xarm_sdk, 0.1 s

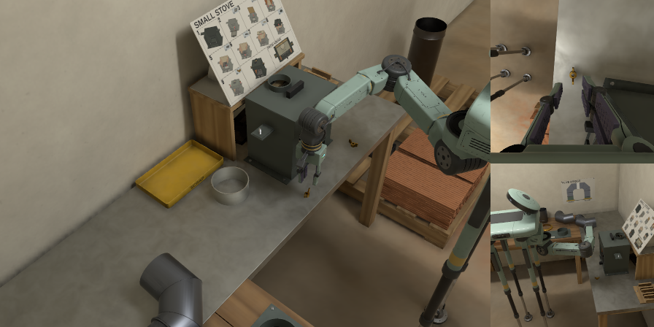R 611 183 89, -1 0 -100, 99 15 -1, 34. Base. Camera 20 1135 1266, 48 -52 -71, -76 -65 -4
arm.set_servo_cartesian([611.4, 183.1, 88.8, -179.6, 0.0, 98.7])
arm.set_gripper_position(241)
base.move(0.0, 0.0, 0.0)

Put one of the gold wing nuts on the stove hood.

arm.set_servo_cartesian([611.7, 185.5, 76.8, -179.9, 0.1, 98.5])
